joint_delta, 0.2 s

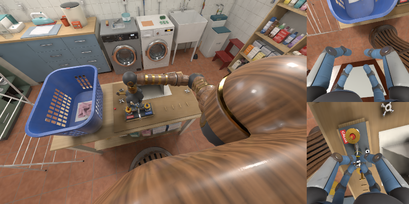R joints 47 58 -95 122 60 -102 146, 522 -108 952, -1 0 -100, 29 -96 0, 24, tips 0 -20 178, 20 0 178, 1 23 178, -24 0 178. L joints 102 100 -66 132 114 -100 144, 385 479 1306, 0 0 -100, 34 -94 0, 60, tips 0 40 178, 40 0 178, 0 -40 179, -40 0 178. Torso joints 429. Base. Head -28 58. Camera 96 -30 1659, 46 -25 -85, -47 -88 0

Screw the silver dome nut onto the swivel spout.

R501500501502501499500487t500499500i501500500m501500500r499500500 L500500500500500500500501t500500500i500500500m500499500r500500500 B500500500
